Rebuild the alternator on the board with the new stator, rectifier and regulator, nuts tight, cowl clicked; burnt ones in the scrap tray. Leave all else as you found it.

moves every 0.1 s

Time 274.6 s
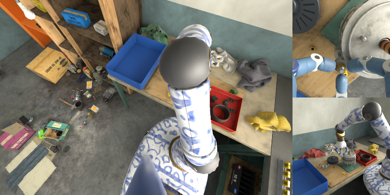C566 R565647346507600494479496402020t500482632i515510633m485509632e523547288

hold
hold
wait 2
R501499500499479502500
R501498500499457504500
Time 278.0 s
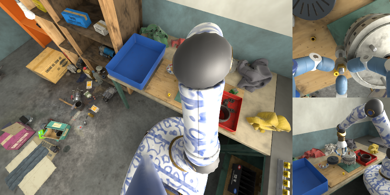C566 R565647346502600498511497401023t500480633i517509631m483510633e529544287

hold
Ri503502502
Ri502502503
hold
R500499500500499500500t500502500i501501502m501499500
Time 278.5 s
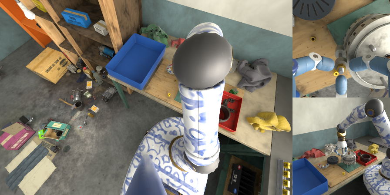C566 R565647346503600498511497401025t500480633i518511632m483510633e529544287

R499491502500494501500t500502499i500499500m502499499
R497482506500486501500t500507496i492495495m510495494
R494483511500470501500t500512492i484491489m516491488
R491489517499456501500t500513492i483490488m516490487
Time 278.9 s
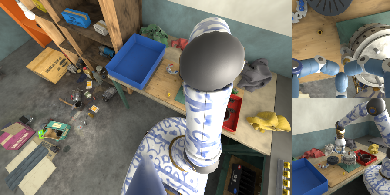C566 R563641349502600498542498409002t500490627i509505626m494504625e531542285

R490494519499450502500t500495504i504502505m494503505
R490498519500449502500m490505508e507504508
R491504517500448502500t500492505
R492509516500448502500
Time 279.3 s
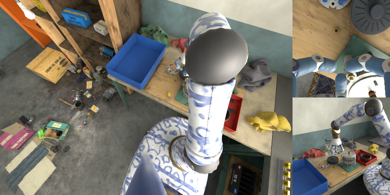C566 R559641357501600498593498463017t500483632i515508632m486508632e534543288

R494514513500448502500
R495517510501448501500m499501500
R496520507501448501500
R497522505500448501500
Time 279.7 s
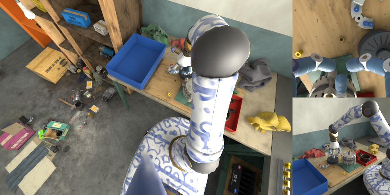C566 R557649361501600499593499537019t500482633i515508632m484509633e539545293

R498525504500450501500
R498529503501455501500
R499536501501472501500
R500540500
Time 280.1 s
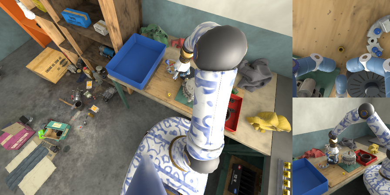C566 R556663362500600500562500579020t500482633i515508632m484509633e543549299

R500536500
R500528500
R500515499
R500505499
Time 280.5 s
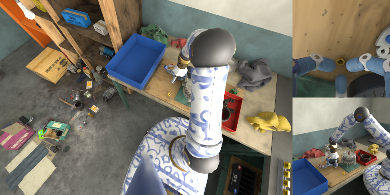C566 R556673362500600500562500579020t500482633i515508632m484509633e543554305

hold
hold
R500507501
R499514501t500503500i498499500m503498500e497508508
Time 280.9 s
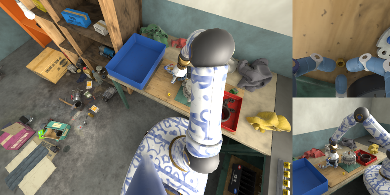C566 R556675363500600500562500578019t500482633i515508632m484509633e543555306

R499512500t500505500i496498500m504497500e497507507
R499506499t500505500i496498500m504497500e499504503
Rt500505500i496498500m505497500e500501501
R501500500t500504500i496498500m505498500
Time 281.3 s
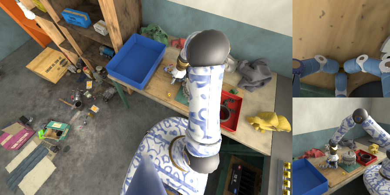C566 R556677362500600500562500579009t500488633i511506633m489506633e542557307

Rt500500499i499500500m501500500
Rt500501498i497498497m503498497
Rt500503497i495497496m504497495
R500499500
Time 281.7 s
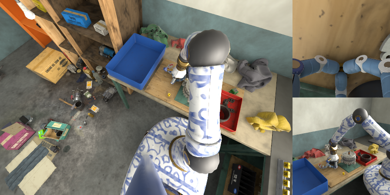C566 R556677362500600500562500578008t500488632i511506632m490506632e542557307

R500493500m504498497
R500486500
R500489500
R500496500
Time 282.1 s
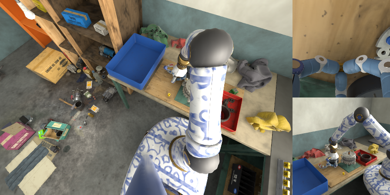C566 R556673363500600500562500578008t500488632i510506632m490506632e542555305

hold
hold
R500486499500494500500
R500472500500486500500
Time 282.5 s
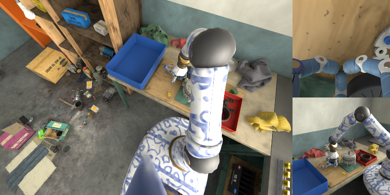C566 R556670362500600501557500582008t500488632i510506632m490506632e542554304

R500463500500472501500
R501462500499460501500
R501461498499453500500t500504498i494496496m505497497
R502462495500452500500t500505497m506496496
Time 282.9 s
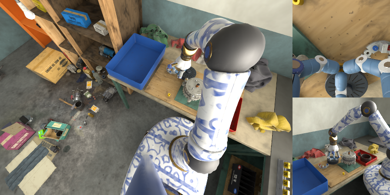C566 R556653362500600500502500600008t500488632i510506632m490506632e547546296

R503465489500451500500i493496495
R505469484500451500500
R506473479500451500500
R508477474499451500500
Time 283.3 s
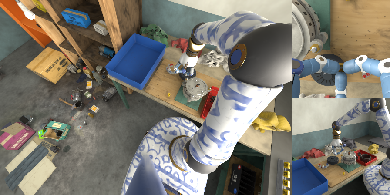C566 R559641354500600501436499577007t500488632i510506632m490506632e553539285

R509483470499451500500
R509489467499451501500
R510494466499451501500
R510497466500451500500
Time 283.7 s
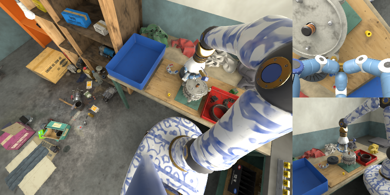C566 R563637341499600500401499515007t500488632i510506632m490506632e556533272

R510498465500451500500
R511499464500452500500
R511500464499456500500
R510502466499461500500
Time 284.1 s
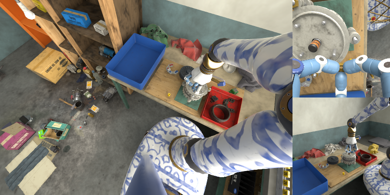C566 R567637325499600500413500451007t500488632i510506632m490505632e555530260

R508505472499474500500
R506507478500486500500
R504505488t500504498i494496496m505496497
R502501496t500503498i495496496m504497497
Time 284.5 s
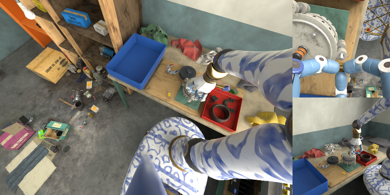C566 R570639318499600500424500435007t500488632i510506632m490505632e554529253

hold
Rm504497498
R500501500
R500505500
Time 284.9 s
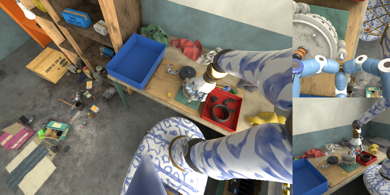C566 R570639318499600500424500435007t500488632i510505632m490505633e554529253

R500510500499500499500
R500511500
R500510500
R500508499
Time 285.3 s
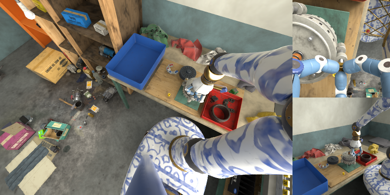C566 R570644318500600499424500435007t500488632i510505632m490505633e555530257

R500506500
R500505500
R500504500501504500500
R500503499507522498500
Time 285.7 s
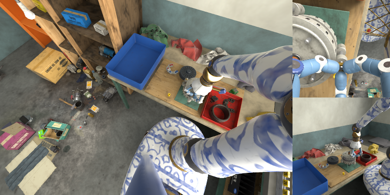C566 R570645318500600501420501440007t500488632i511505632m490505633e555530258

R500502499512542496500
R500501499510553498500t500504498m505496496
R500501500506557503500t500505497i494496496m506496495
R501501500504557505500
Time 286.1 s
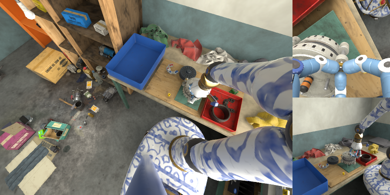C566 R570646318506599511401505512007t500488632i510505631m489505633e553529252

R501501500504557506500
R500501500504557506500m507495495
R500501500504557506500
R500501500504557506500
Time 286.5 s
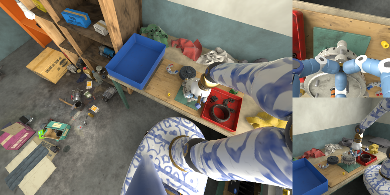C566 R570646318507599511441495581007t500488632i510505632m489505633e553529252

R500501500504557506500
R500501500504557507500
R500501500504557507500
R500501500504557506500
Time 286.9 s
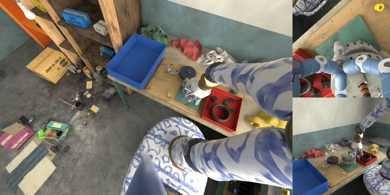C566 R570646318507599511520488597007t500488632i510505632m489505633e553529252

R500501500504557506500
R500501500504557507500
R500501500504557507500
R500501500504557506500
